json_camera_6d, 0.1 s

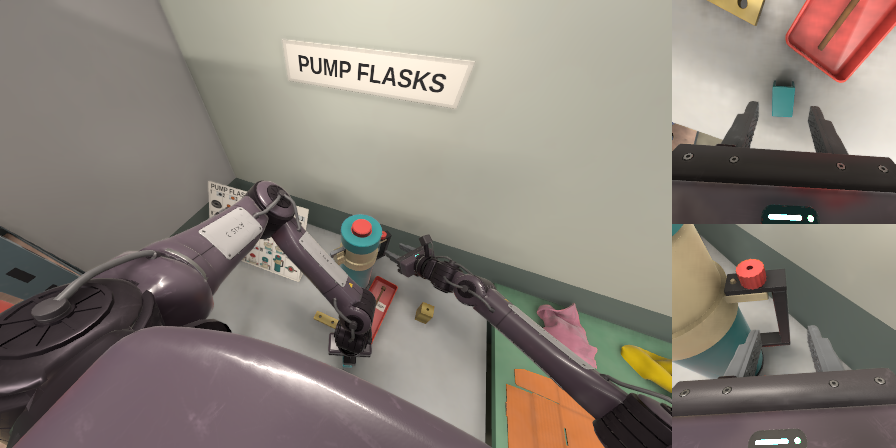R 205 91 771, -40 -22 89, 88 -37 30, 50. L 37 385 674, 0 63 77, 100 4 -4, 54. Camera 846, 0 -63 -77
{"right": {"position": [0.205, 0.091, 0.771], "rotation": [-0.265, -0.899, -0.347, 0.877, -0.375, 0.301], "gripper": 0.050}, "left": {"position": [0.037, 0.385, 0.674], "rotation": [0.052, -0.772, 0.634, 0.999, 0.037, -0.036], "gripper": 0.054}}

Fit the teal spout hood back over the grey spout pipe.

{"right": {"position": [0.205, 0.091, 0.772], "rotation": [-0.266, -0.899, -0.347, 0.877, -0.375, 0.301], "gripper": 0.050}, "left": {"position": [0.037, 0.398, 0.680], "rotation": [0.019, -0.773, 0.635, 1.000, 0.013, -0.015], "gripper": 0.054}}
